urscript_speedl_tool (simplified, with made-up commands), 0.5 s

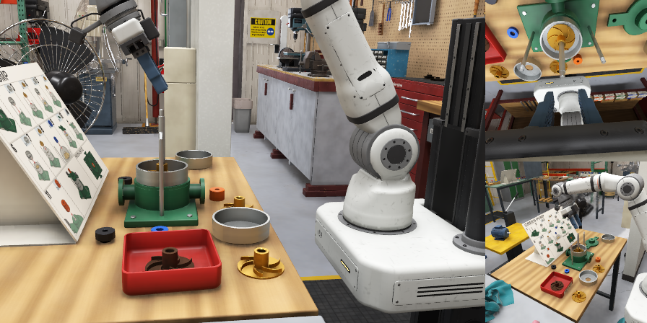R -151 76 855, 49 87 8, -15 0 99, 36. Camera 319, 1 25 97, 100 -3 0

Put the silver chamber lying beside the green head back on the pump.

speedl(in_tool([-0.009, 0.149, 0.056, 0.00, -0.01, 0.00]), a=5)
rq_move(36)
